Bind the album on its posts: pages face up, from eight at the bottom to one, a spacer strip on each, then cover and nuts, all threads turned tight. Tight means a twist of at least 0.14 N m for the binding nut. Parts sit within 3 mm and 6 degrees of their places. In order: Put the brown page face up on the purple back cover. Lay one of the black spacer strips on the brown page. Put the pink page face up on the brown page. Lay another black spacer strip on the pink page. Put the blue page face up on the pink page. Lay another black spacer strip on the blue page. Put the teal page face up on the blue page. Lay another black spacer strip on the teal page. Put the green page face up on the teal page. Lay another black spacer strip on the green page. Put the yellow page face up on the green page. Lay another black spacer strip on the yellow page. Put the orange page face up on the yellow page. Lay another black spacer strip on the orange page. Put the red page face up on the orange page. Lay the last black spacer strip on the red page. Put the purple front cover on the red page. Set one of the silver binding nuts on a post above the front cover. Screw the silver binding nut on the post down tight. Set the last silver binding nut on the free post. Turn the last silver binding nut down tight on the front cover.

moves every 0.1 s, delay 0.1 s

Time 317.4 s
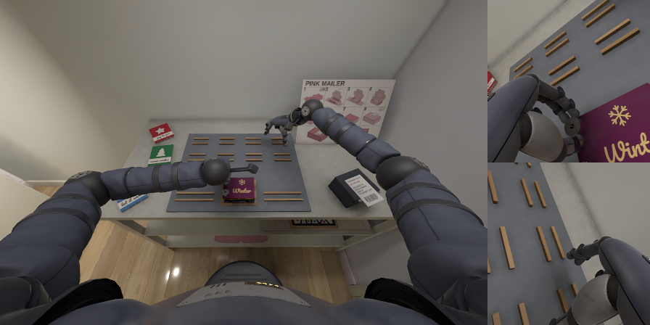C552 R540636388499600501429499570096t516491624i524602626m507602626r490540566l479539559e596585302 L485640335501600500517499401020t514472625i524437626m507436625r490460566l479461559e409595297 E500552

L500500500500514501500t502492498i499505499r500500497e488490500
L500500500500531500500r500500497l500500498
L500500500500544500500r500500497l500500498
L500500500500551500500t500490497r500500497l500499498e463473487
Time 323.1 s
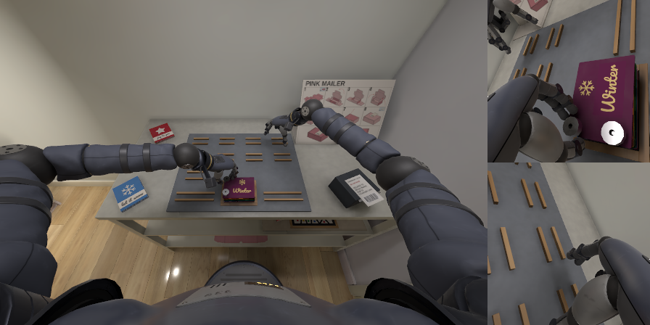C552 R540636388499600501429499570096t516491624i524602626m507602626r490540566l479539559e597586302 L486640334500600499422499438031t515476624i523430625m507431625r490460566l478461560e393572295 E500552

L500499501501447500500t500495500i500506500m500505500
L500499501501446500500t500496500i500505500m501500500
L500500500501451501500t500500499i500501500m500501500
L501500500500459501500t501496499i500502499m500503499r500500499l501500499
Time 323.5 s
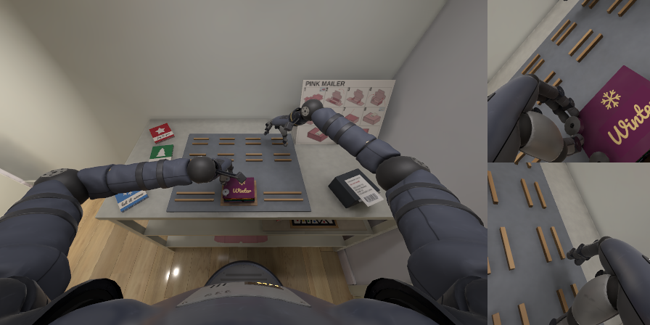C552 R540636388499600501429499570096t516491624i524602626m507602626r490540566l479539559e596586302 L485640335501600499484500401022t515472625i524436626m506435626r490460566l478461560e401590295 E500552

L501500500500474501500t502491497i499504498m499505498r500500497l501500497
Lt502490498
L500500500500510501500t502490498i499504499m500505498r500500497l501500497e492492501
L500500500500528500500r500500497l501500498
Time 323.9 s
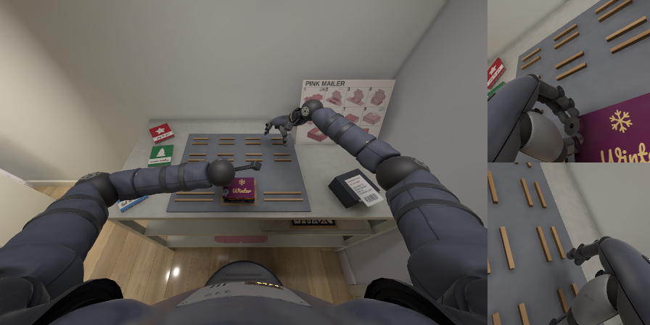C552 R540636388499600501429499570096t516491624i524602626m507602626r490540566l479539559e596586302 L486640334500600500524500403020t515471624i524437625m506436625r490460564l479461557e411596298 E500552

L500500500500542500500m500504499l501500498
L500500500499550500500t500491498i499505499r500500497l500500498e463473488
L500501500499552500500
L500501499499552499500r500499497l500500498e475468494
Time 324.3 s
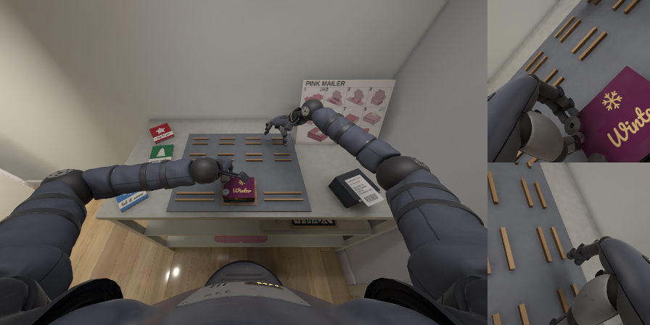C552 R540636388499600501429499570096t516491624i524602626m507602626r490540566l479539559e597585302 L486640335499600500470499405019t516470624i523436625m506437625r490460561l479461555e399587295 E500552

L500501499500548499500e486460504
L500501499500540499500e497455512
L500500499499533499500t499492498r500499498l500499499e504459514
L500500500499531500500
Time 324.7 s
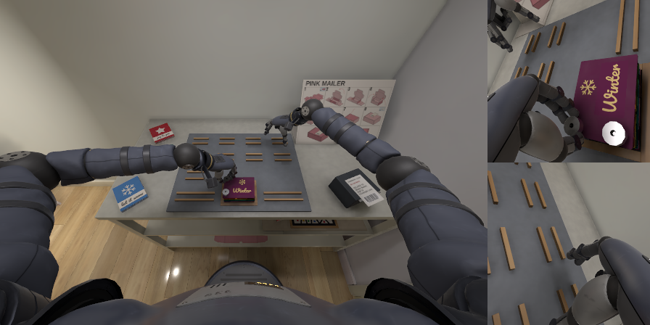C552 R540636388499600501429499570096t516491624i524602626m507602626r490540566l479539559e597585302 L486640334499600500416499446019t516470624i523436625m506437625r490459558l479461553e393571295 E500552

L500501500500531500500
L500500500500532500500r499499499l500499499e509501507
L500500500500532500500
L500501500500537499500
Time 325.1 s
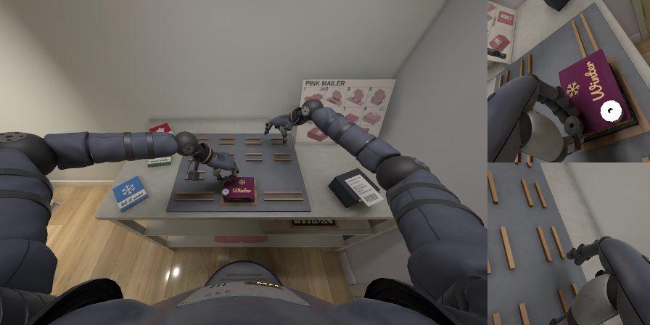C552 R540636388499600501429499570096t516491624i524602626m507602626r490540566l479539559e597585302 L485640335499600500401499489019t516470624i523436626m506437625r490459556l478459552e396565300 E500552

L500500499500544499500e525513515
L500500499500550500500
L500501500500553500500
L500501500500554500500e545504521
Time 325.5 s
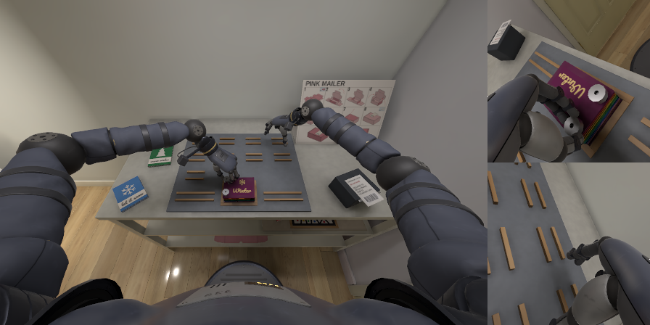C552 R540636388499600501429499570096t516491624i524602626m507602626r490540566l479539559e597586302 L486640335500600501413500549019t515470624i523436626m506437625r490458556l478459551e405570305 E500552

L500500499500554500500
L500500499500554501500e547496517
L500500500500554501500
L500500500501554501500e542493511
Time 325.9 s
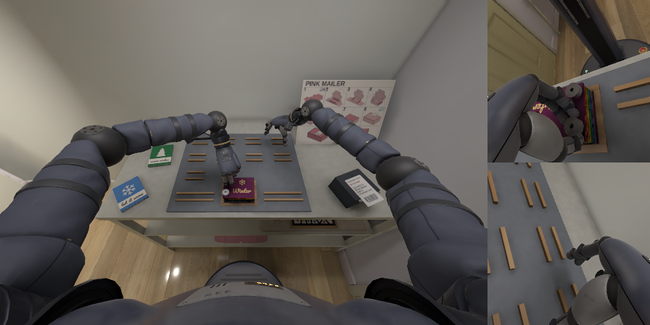C552 R540636388499600501429499570096t516491624i524602626m507602626r490540566l479539559e596586302 L486640334501600500473500596019t515471624i523437625m506437625r490458556l478459551e424571313 E500552

L500500500501554501500
L500500500501553501500
L500501500501552501500e520489503
L500500500501544500500t498491498m500502499r500499500l500499500
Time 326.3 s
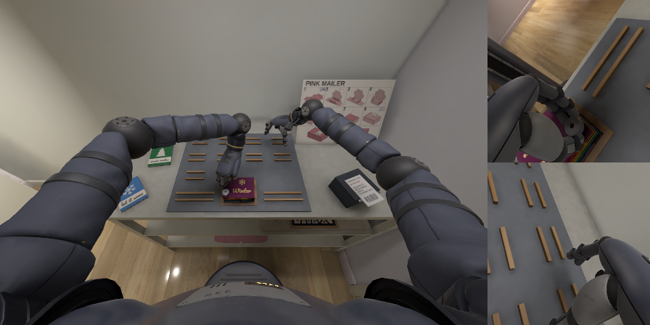C552 R540636388499600501429499570096t516491624i524602626m507602626r490540566l479539559e596585302 L486640335501600500550500587019t516471624i523437625m506437625r490458556l478459551e439568316 E500552

L500500500500530500500
L500500500500516501500
L500500500501507501500
L500500500501502500500
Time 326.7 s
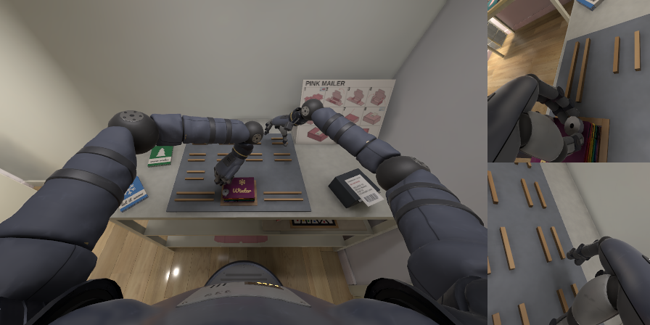C552 R540636388499600501429499570096t516491624i524602626m507602626r490540566l479539559e596585302 L486640335500600499584500555019t515471624i523437626m506437625r490457556l478458551e442565317 E500552

hold
hold
Lt500496499i500502499m500502499
L500500499500498500500t501500500i500500501m500501500
L500500499500490500500t500502500i500499500m500498500
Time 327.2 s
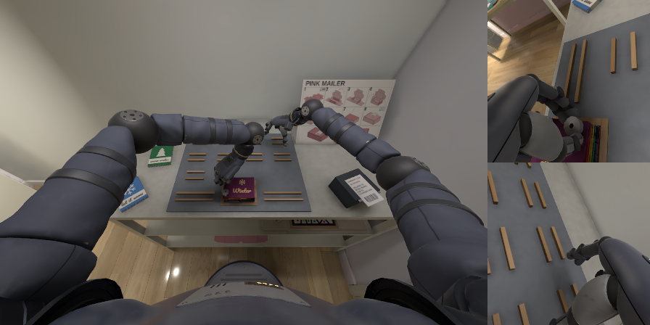C552 R540636388499600501429499570096t516491624i524602626m507602626r490540566l479539559e597585302 L486640335500600500585500553019t515471624i523436625m506436625r490457556l478458551e442565317 E500552

L500500500500479500500t500503500i500497500m500497500e496503499
L499501500500465500500t499504500i500496499m500496500
L499500500500453500500t500504500i500495500m500496500r500501502l500501501e484510497
L499500500500447500500t500502500m500497500r500503503l501502505
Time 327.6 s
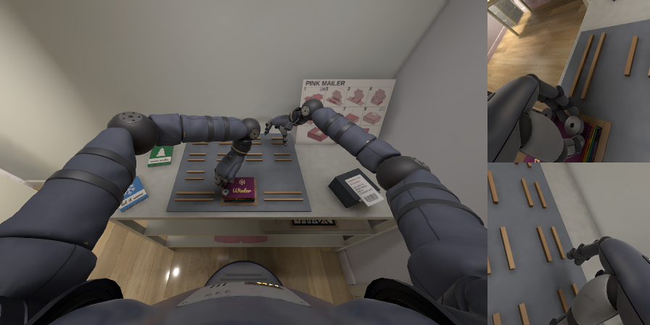C552 R540636388499600501429499570096t516491624i524602626m507602626r490540566l479539559e596585302 L486640335500600500565500576026t515474624i523433626m506434625r490457556l478458551e441566317 E500552

L500500500500447500500r500502506l501501503e470506494
L500501500500447499500l501502505
L500499500500447499500r500500503l501501504
L499500500500446500500r500500502e455504486
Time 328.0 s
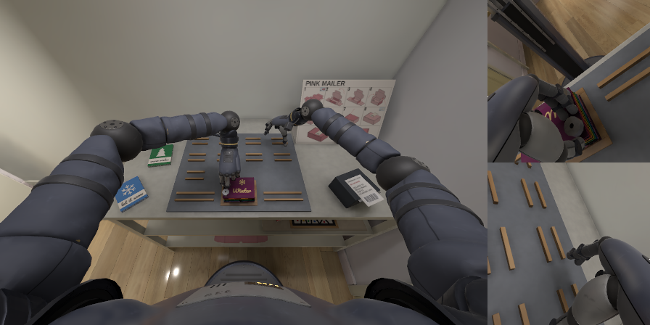C552 R540636388499600501429499570096t516491624i524602626m507602626r490540566l479539559e596585302 L486640335500600500492500600031t515476624i523430626m506431625r490460561l478460555e429570314 E500552

L499500500500446500500r500500502l500500502
L499499499501447500500r500500502e453497480
L500500499501447500500r500500502l500500501
L500500499501449499500r500500502e462489480
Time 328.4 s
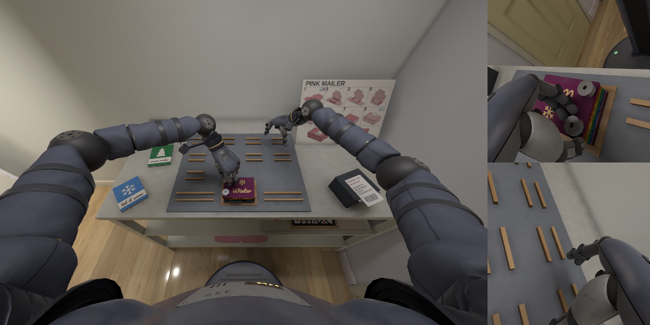C552 R540636388499600501429499570096t516491624i524602626m507602626r490540566l479539559e597585302 L486640335499600500423499564031t515476624i523430626m506431625r490460564l478461559e410571307 E500552

L500500499501451499500
L500499499501458500500e480476490
L501499499500466499500
L501499499500470499500
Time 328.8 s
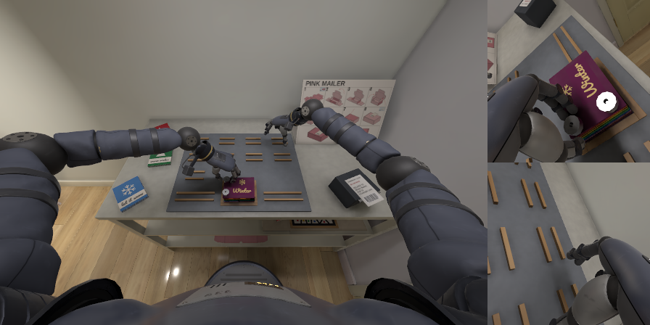C552 R540636388499600501429499570096t516491624i524602626m507602626r490540566l479539559e597585302 L485640335499600500400499498031t515476624i523430626m506431625r490460566l478461559e397564301 E500552

L500501498500471500500e493501494
L500500499500470500500e490522489
L500500500500468500500e491537486
L500500501500466500500t500497500i500504500m500502500e496544486
